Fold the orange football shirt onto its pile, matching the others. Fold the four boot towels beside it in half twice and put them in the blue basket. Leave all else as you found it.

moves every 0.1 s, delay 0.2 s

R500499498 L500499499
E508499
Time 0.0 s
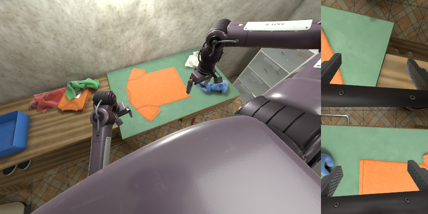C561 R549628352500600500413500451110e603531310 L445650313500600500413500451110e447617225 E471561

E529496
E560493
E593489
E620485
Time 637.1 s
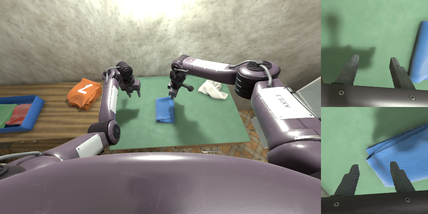C560 R522661366501599517456516412052e570561308 L457659363507600496600493499052e448603281 E500560

R503497484501517502500
R502499484502518502500
R501499484502518502500
R500500484502518502500
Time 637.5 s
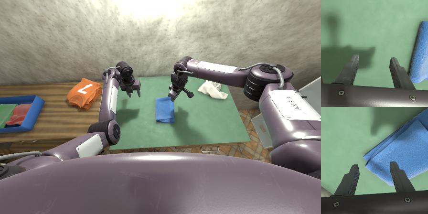C560 R524660360503598519436516425052e577563306 L457659363507600496600493499052e448603281 E500560

R499499484502518502500
R498500483502517502500
R497499485503517503500e503504498
R496499485503517503500
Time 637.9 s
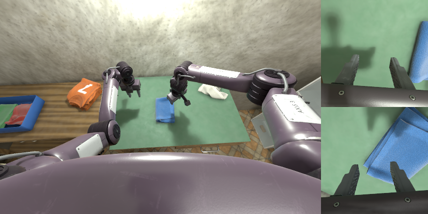C560 R523660353505598521416516449052e580566304 L457659363507600496600493499052e448603281 E500560

R495499485503517503500
R495500485502516502500
R494499486502515502500
R493499487503514503500
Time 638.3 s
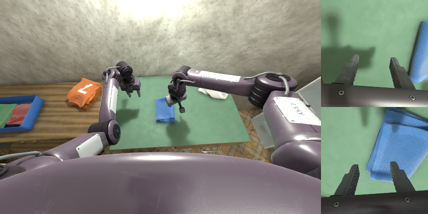C560 R521660347507597524405514472052e581568302 L457659363507600496600493499052e448603281 E500560

R493499488503514503500
R494500489502513502500
R494500489502511502500
R494499491502510502500
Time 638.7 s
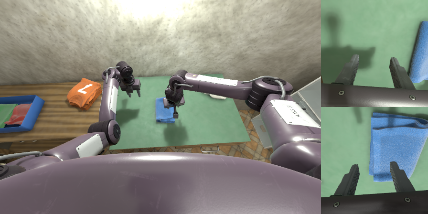C560 R518660342508596526401510493052e580571302 L457659363507600496600493499052e448603282 E500560

R495499492502508502500
R497499495501505501500
hold
hold
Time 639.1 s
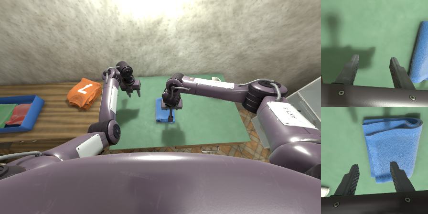C560 R516660339509596527400508503052e579573301 L457659363507600496600493499052e448603282 E500560

hold
R497500498500499499500 L504500499501500499500
R494501498 L508500499502499498500
R493501498500499499500 L510501500502499498500
R493501498 L511502500502499497500
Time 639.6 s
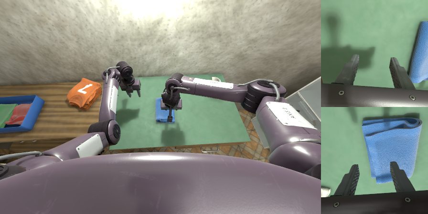C560 R515660339509596527400509503052e577574302 L458659363508600497600492500052e448604281 E500560

R491502498500499499500 L511502500502499497500
R491502497500499498500 L513502500502499497500
R491503497 L513503501503499497500
R490503498500499499500 L514503501503499497500
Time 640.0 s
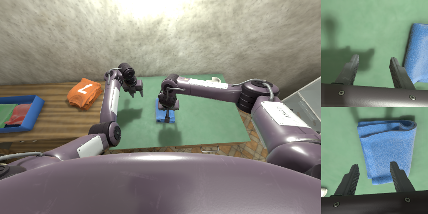C560 R512661339511596527401511501052e573575303 L463660363512599500599488501052e449604280 E500560

R489504498e486499503 L515503501502499497500
R490504498499499499500 L515504501502499497500
R490505498 L515505500502499497500
R490505497500500499500 L516505500
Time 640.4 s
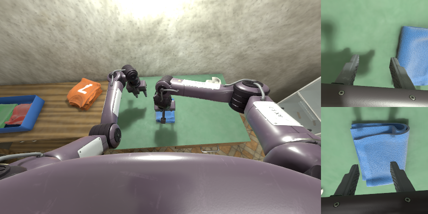C560 R507663338512596527401512500052e567575304 L470662365516599504599484502052e449605279 E500560

R490505497 L517505500501499499500
R490506498 L517505501
R491507498 L518505501
R490507498 L519505501
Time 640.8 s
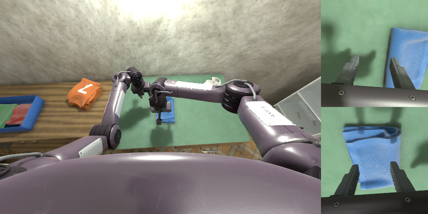C560 R502666338513596526401514500052e562577304 L478665365518598506598481503052e449605279 E500560

R490508498 L521505501
R490509498 L522506500
R492510498 L521506499
R493510498 L519506500
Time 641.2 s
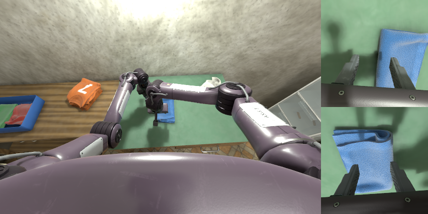C560 R498670337513596526401514500052e557579303 L487668366518598505598481503052e451603282 E500560

R496510499 L515507500
R499509499 L512508499
R501510499 L508508499
R500510499 L504509499
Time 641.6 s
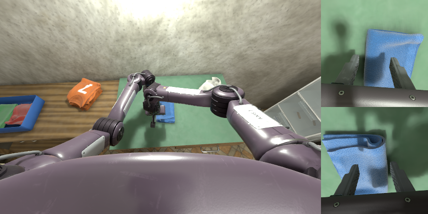C560 R496674337513596526401514500052e554581302 L493672367518598506598481503052e452601284 E500560

R500510499 L501510498
R500509499 L500511498
R500509499 L500512499
R500509499 L500512499
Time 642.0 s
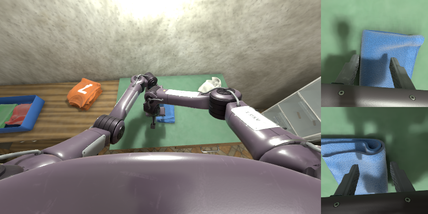C560 R496679337513596526401514500052e553583301 L495676367518598506598481503052e452600285 E500560

R501508499 L500512498
R500507499 L500511498
R500507499 L500509499
R500506498 L500508498e504495504
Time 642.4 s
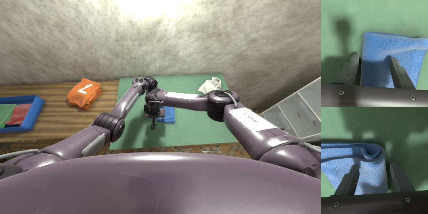C560 R496684337513596526401514500052e552584300 L495683367518598506598481503052e453598287 E500560

R501503498 L500505498e504497502
Le502497503
Re497497502 L500498498
hold
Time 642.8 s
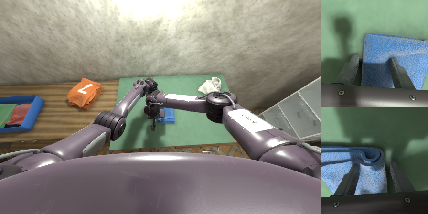C560 R496686337513596527401514500052e551585299 L495686367519598506598481503052e454598287 E500560

hold
hold
hold
L501498498
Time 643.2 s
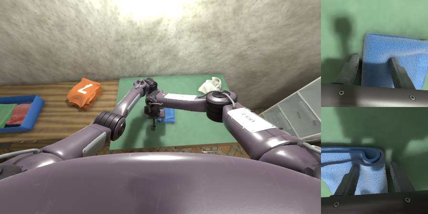C560 R496686337513596527401514500052e551584300 L495686367519598506598481503052e454598287 E500560

hold
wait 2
R500500500 L500499498
L501501498
R501500499 L501502499
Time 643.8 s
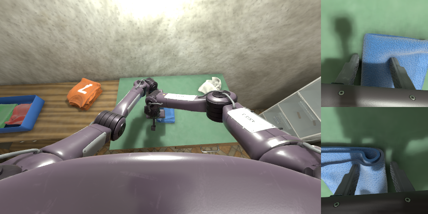C560 R496686337513596527401514500052e551584300 L495686367519598506598481503052e454598287 E500560

R501501499 L500501499
L500501498
R500500499 L500501498
R500500499 L500502498
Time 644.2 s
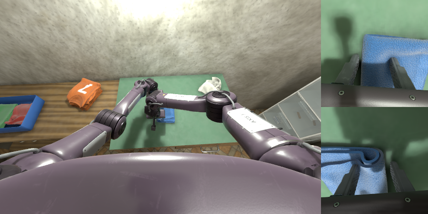C560 R496686337513596526401514500052e551584299 L495687367519598506598481503052e455597288 E500560

hold
R501500499500500500492 L501500498500500500493
R502500500 L502499498
R504500500500500500485 L503499498500500500485
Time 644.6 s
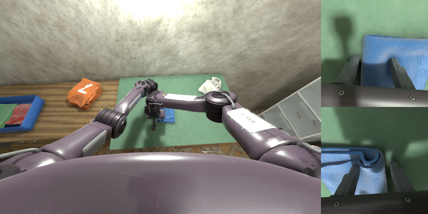C560 R496686338513596527401514500052e551584300 L495688367519598506598481503052e455596289 E500560

R505500500 L504499498
R504500499500500500486 L503499498500500500490
R503500499 L502500498500500500490
R503500499500500500490 L502500498500500500490
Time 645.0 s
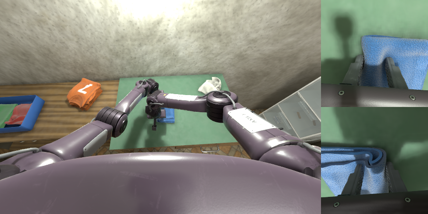C560 R497687338513596526401514500030e551584300 L497688367519598505598481503027e456595290 E500560

R504501500500500500490 L503500498
R504502500500500500492 L503501498500500500490
R505501500 L503501498501500500490
R505501500500500500492 L502501498500500501493
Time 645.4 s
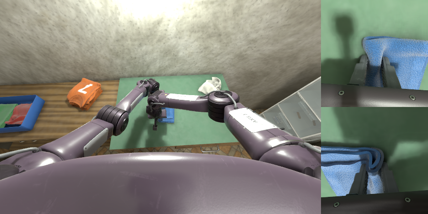C560 R498686338513596527401514500015e553584300 L498688368519598506598480502014e458593292 E500560

R505502500 L503501498
R505502499500500500494 L503501497500499500495
R506501499500500500494 L503501497501499500495
R505502500500500499495 L502501498500500500495
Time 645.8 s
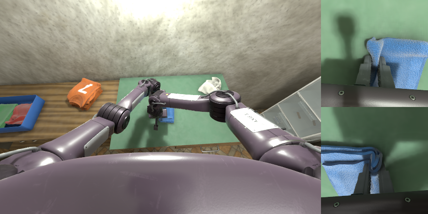C560 R499686339513596527401513500011e554584300 L500687368519598506598481503010e459592292 E500560

R504502499 L502501498500500500500
hold
hold
hold
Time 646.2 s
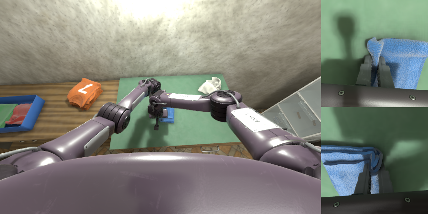C560 R500686339513595527401513500011e555584300 L500687368519598506598481503009e459592292 E500560

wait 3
R504499499499500500500 L502498497
R505496499498501501500 L502495497501501501500
R504494499497501501500 L501493497
R503493499497501502500 L501490498500501501500
